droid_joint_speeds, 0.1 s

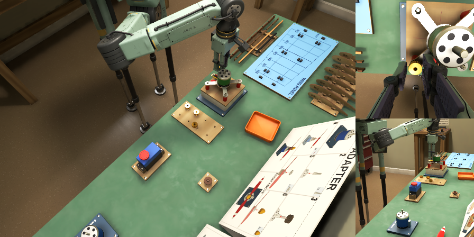R joints 47 106 -68 113 114 -103 -123, 622 90 967, 0 0 -100, 26 -97 0, 25. Torso joints 591. Camera 1095 -364 1648, -47 24 -85, 56 83 -8

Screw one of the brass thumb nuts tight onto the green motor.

[0.00, -0.02, 0.02, 0.03, -0.02, -0.02, -1.99, 0.79, 0.005]
